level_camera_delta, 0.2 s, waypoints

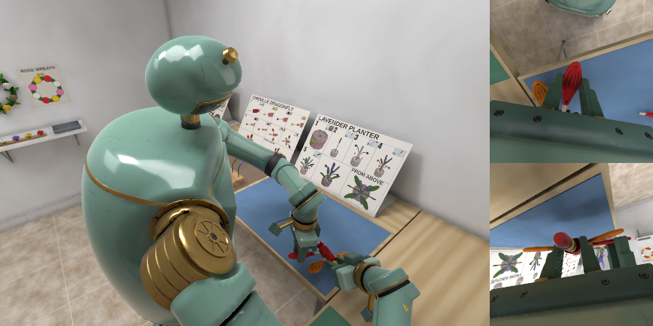R 240 622 476, -26 60 76, -95 1 -33, 26. L 145 618 508, 0 100 3, -11 -3 99, 26. Base. Camera 688, -1 51 86, 100 2 0

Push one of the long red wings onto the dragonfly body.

R500500500500500500499 L500500500500501499475 B500500500
